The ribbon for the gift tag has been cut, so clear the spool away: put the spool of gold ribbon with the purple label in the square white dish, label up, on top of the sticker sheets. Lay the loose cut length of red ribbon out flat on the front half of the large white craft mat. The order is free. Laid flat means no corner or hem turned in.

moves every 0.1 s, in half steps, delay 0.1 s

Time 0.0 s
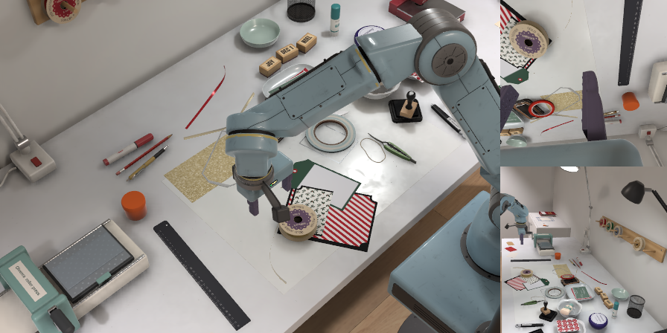C550 R484761436500600500425501434072e559683456

hold
R507514505
R520534510
R534556516
R545574519
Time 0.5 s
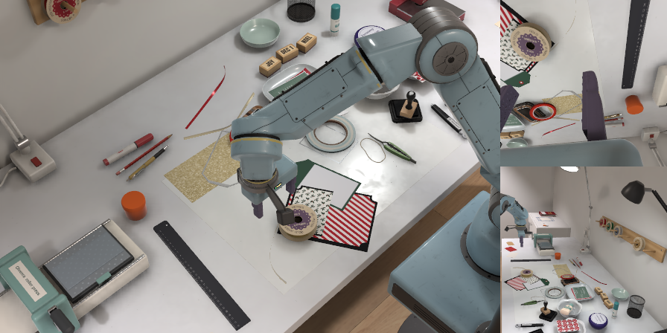C550 R487766438500600500425501434072e559683457

R550584523
R552586524
R545574521
R534554517
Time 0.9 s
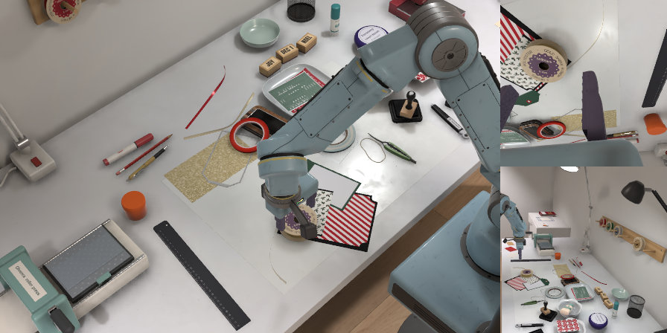C550 R498784442500600500425500434072e560683459

R520532510
R509514504
hold
hold
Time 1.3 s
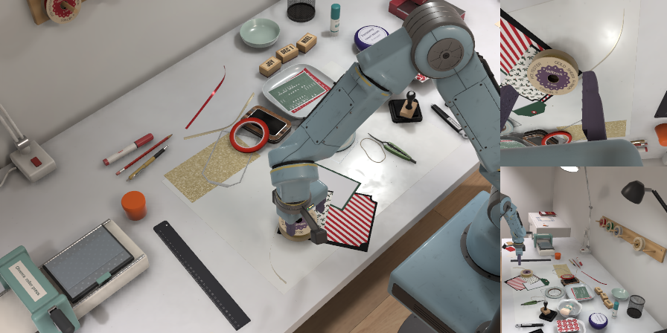C550 R502790444500600500425500434072e560683460

R506518511500494500500
R515538522500490500500
R521558530500488500500
R523568532500488500500
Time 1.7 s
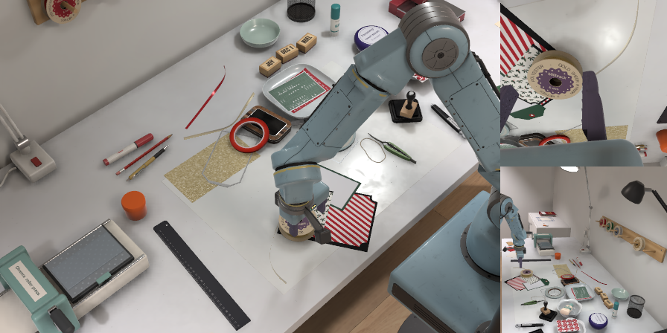C550 R505798448500600500430500429072e557685463

R515568523500492500500
R504558509
R496540503
R495526505
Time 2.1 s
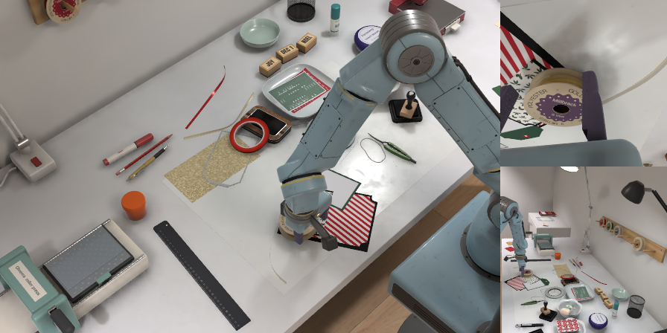C550 R506810451500600500432500426072e550691464

R493512507
R491504508
hold
hold
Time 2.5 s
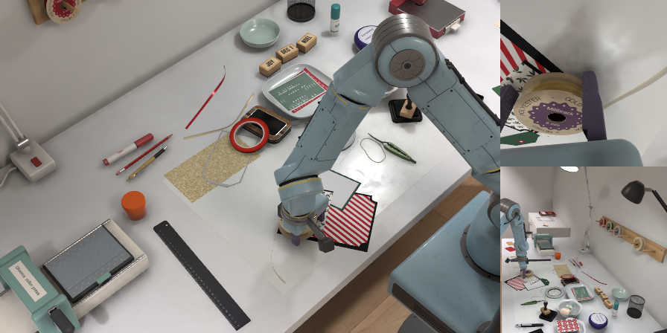C550 R505812453500600500432500427072e548692465

hold
hold
R500500500500500500495
hold
hold
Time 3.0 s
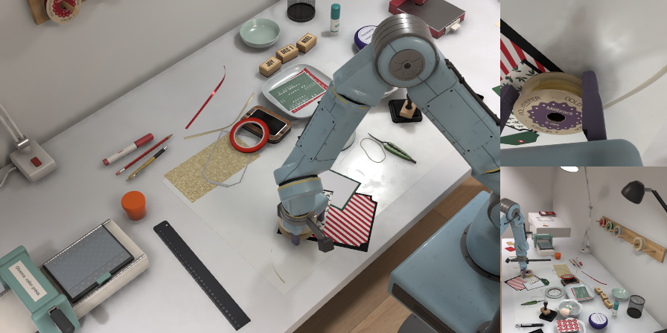C550 R505812453500600500432500427070e548692465

R500500500500500500495
hold
hold
R500486500500500500507
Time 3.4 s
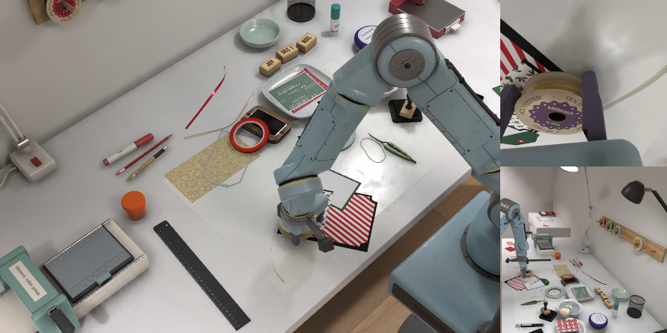C550 R505812453500600500432500427068e548692465

R500460500e529480510
R500444500
R500444500
R500460498
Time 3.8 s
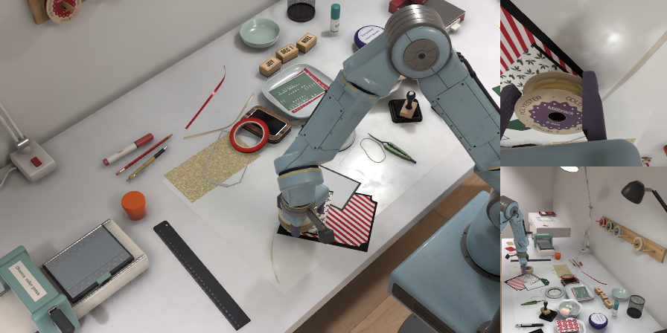C550 R505803453500600500432500427068e553689466

R500482500
R500496500
hold
hold
R499494527
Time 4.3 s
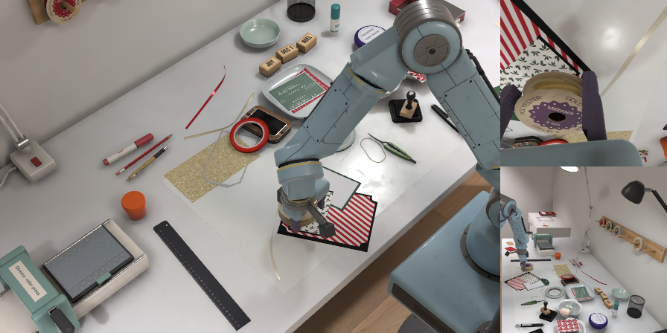C550 R505799452500600500432500427068e557686466

R501488555
R504482581500502500500
R503478595500504500500
R503476604
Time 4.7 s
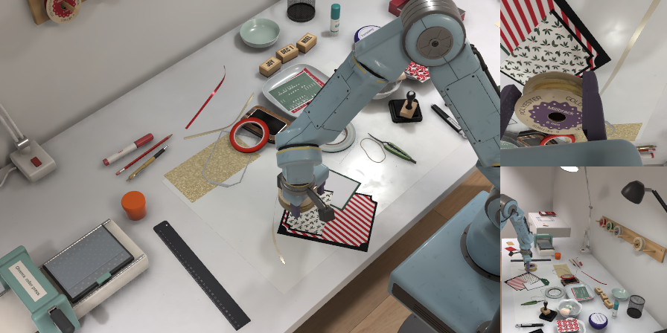C550 R505797463500600500432500427068e560686471

R503478604500502502500
R505480603
R505484605500504500500
R503490605
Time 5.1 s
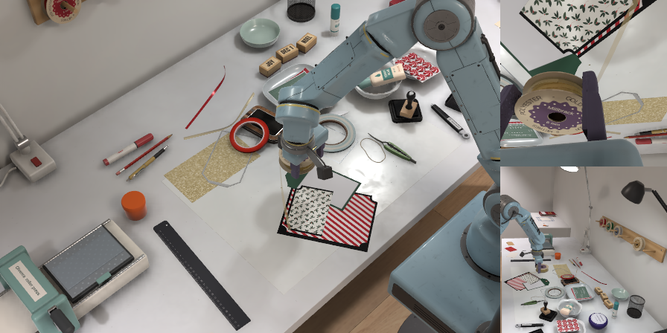C550 R506792486500600500430500428068e567685480

R503494605502504500500
R504500607
R503506605500502500500e507528556
R503512605500502500500e506534560
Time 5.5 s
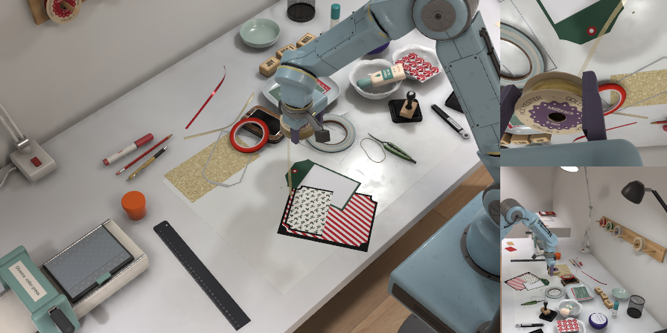C550 R507790509500600500429500430068e569689490

R505516605500504500500e501536555
R503520604
R503524604500502502500
R504526601502504502500
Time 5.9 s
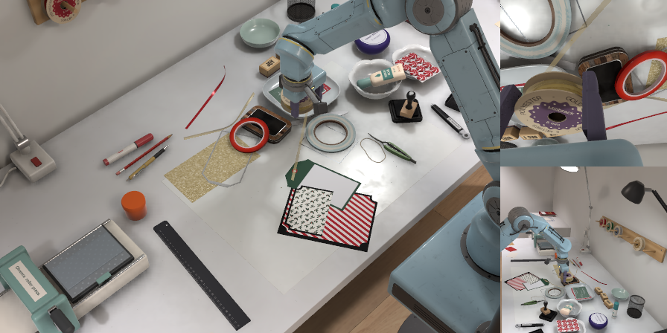C550 R508794532500600500427500431068e569697502

R504524599
R502520581500502500500
R502514559500502500500
R502506530
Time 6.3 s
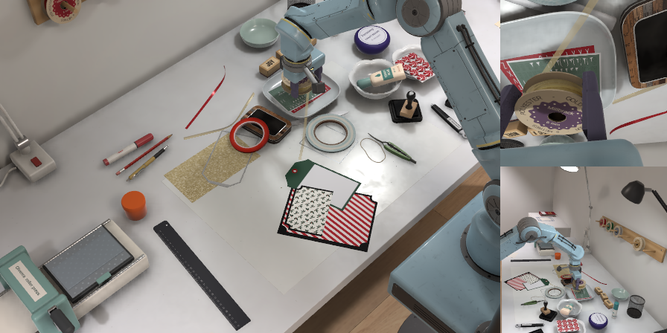C550 R510799552500600500426500433068e568707513

hold
hold
hold
R499518496
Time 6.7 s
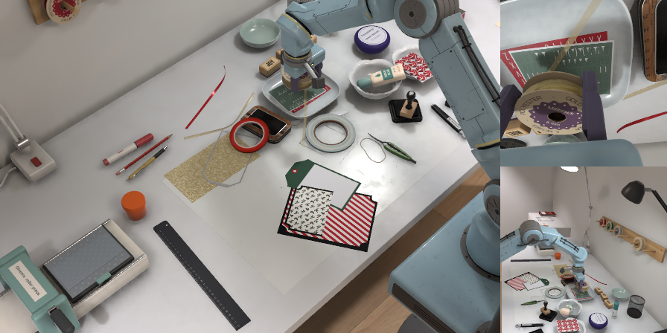C550 R510800556500600500426500433068e568709514

R501536494
R501540494
R501534494
R499524496
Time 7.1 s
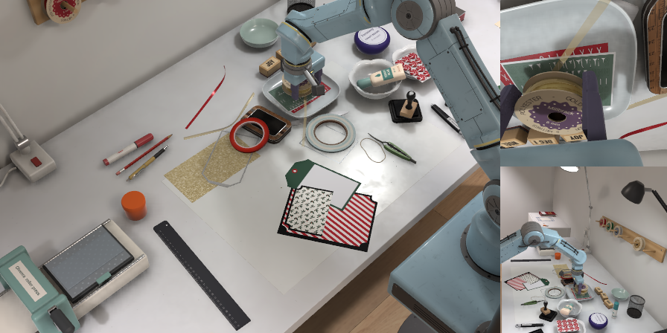C550 R510806555500600500426500433068e567711515

R500516500
R502508500
R500504500
hold
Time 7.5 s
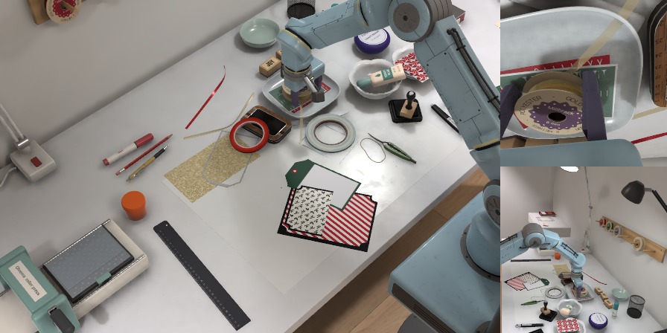C550 R510810555500600500426500433068e566713516

R500500500
hold
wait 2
R500500500500500500510
hold
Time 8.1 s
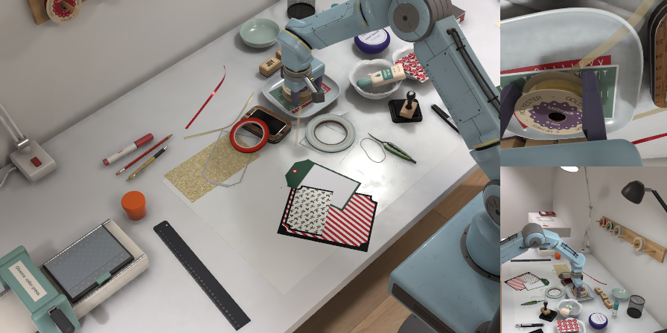C550 R510810555500600500426500433068e566713516

hold
hold
R500498500
R502488498
R505474493
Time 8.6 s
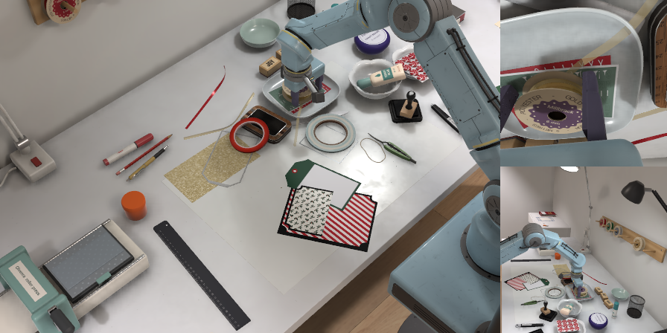C550 R510810555500600500426500433072e566713516

R505450493
R503428495
R502416498e523464481
R502414498
